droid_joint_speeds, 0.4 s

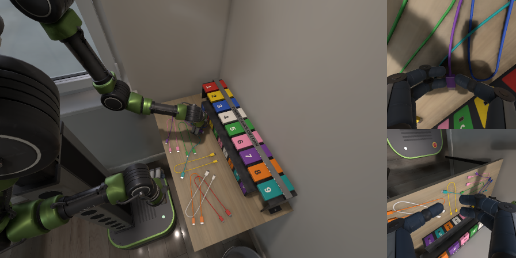R joints -4 -46 136 -9 -79 -77, 231 -156 176, 24 53 -81, 0 84 54, 25, tips 0 -22 130, 12 21 130, -12 21 130. L joints -19 4 72 -38 -55 -111, 505 135 8, 0 -1 -100, 83 56 0, 12, tips 0 14 128, 12 -17 129, -12 -14 131. Torso joints 782. Base. Camera 260 -436 910, 20 54 -82, 95 -33 1

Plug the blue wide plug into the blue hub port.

[0.00, 0.00, 0.00, 0.00, 0.00, 0.00, 0.80, 0.000, 0.000, 0.000, 0.000, 0.000, 0.000, 0.000, 0.000, 0.000, -0.09, 0.11, -0.06, -0.10, -0.40, 0.46, 0.93, 0.000, 0.000, 0.000, 0.000, 0.000, 0.000, 0.000, 0.000, 0.000, 0.000, 0.000, 0.000, 0.000]
